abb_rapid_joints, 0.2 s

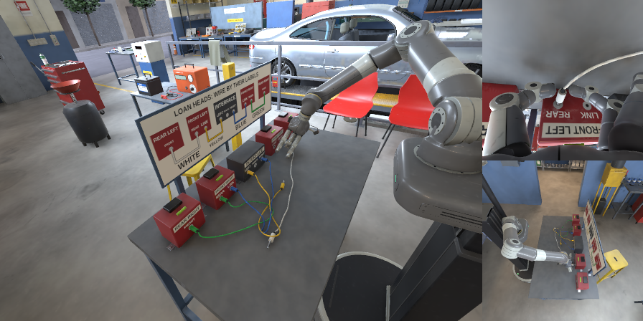R joints 75 67 52 100 -79 35 -89, 603 -312 38, 36 6 -93, -3 100 5, 22, tips 0 -24 158, 30 124 157, 0 22 160, -30 124 157. Torso joints 866. Base. Camera 286 685 679, 44 -69 -58, -87 -49 -8
MoveAbsJ [75.2,67.3,52.5,100.3,-78.7,34.7,-89.3], vmax, fine, tool0;
g_MoveTo 21.7;
Set_thumb [0.0,-23.5,158.1];
Set_index [30.3,124.1,157.2];
Set_middle [0.0,21.5,160.0];
Set_ring [-30.3,124.1,157.3];
Set_torso [865.8];
Set_base [0.0,0.0,0.0];

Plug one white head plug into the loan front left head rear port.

MoveAbsJ [75.2,67.4,52.5,100.2,-78.7,34.8,-89.4], vmax, fine, tool0;
g_MoveTo 12.7;
Set_thumb [0.0,-18.5,158.1];
Set_index [30.3,124.4,156.9];
Set_middle [0.0,16.5,160.0];
Set_ring [-30.3,123.9,157.5];
